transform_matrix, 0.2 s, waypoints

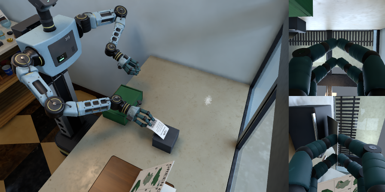R 724 -98 125, 97 0 -22, 22 0 97, 0, tips 19 -4 130, 19 7 131, -19 7 130, -19 -5 130. L 483 196 164, 90 -5 -43, 6 100 0, 0, tips 19 6 130, 19 -7 131, -19 -6 131, -19 7 130. Base. Camera 986 -688 1024, -31 61 -73, 89 46 0
right matrix: 0.003 0.223 0.975 0.724 1.000 -0.003 -0.003 -0.098 0.002 0.975 -0.223 0.125; gripper: 0.000; thumb: 0.019 -0.004 0.130; index: 0.019 0.007 0.131; middle: -0.019 0.007 0.130; ring: -0.019 -0.005 0.130
left matrix: -0.433 0.062 0.899 0.483 0.028 0.998 -0.055 0.196 -0.901 0.001 -0.434 0.164; gripper: 0.000; thumb: 0.019 0.006 0.130; index: 0.019 -0.007 0.131; middle: -0.019 -0.006 0.131; ring: -0.019 0.007 0.130
base: 0.000 0.000 0.000

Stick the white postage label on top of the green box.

right matrix: 0.003 0.168 0.986 0.718 1.000 0.000 -0.003 -0.098 -0.001 0.986 -0.168 0.142; thumb: 0.019 0.004 0.126; index: 0.019 -0.008 0.123; middle: -0.019 -0.008 0.123; ring: -0.019 0.008 0.124
left matrix: -0.433 0.061 0.899 0.484 0.028 0.998 -0.055 0.196 -0.901 0.001 -0.434 0.164; thumb: 0.019 0.005 0.129; index: 0.019 -0.004 0.129; middle: -0.019 -0.003 0.129; ring: -0.019 0.004 0.129
